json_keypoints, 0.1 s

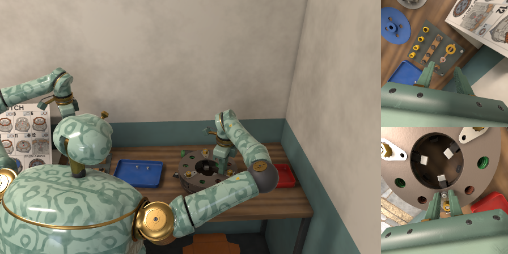R 542 -341 112, 0 0 -100, 98 -18 0, 19. L 502 268 200, 1 0 -100, 73 68 0, 44. Base. Camera -512 -495 991, 81 22 -55, 27 -96 2
{"right": {"points": [541.9, -340.6, 231.6, 522.6, -337.2, 111.6, 560.9, -344.1, 111.6]}, "left": {"points": [501.1, 268.3, 320.1, 525.3, 290.0, 200.2, 478.4, 246.7, 200.0]}, "base": [0.0, 0.0, 0.000]}

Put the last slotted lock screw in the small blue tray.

{"right": {"points": [542.6, -340.7, 231.9, 528.2, -338.1, 112.0, 556.6, -343.2, 111.9]}, "left": {"points": [501.3, 268.1, 320.0, 525.4, 289.9, 200.2, 478.5, 246.6, 199.9]}, "base": [0.0, -0.2, 0.000]}
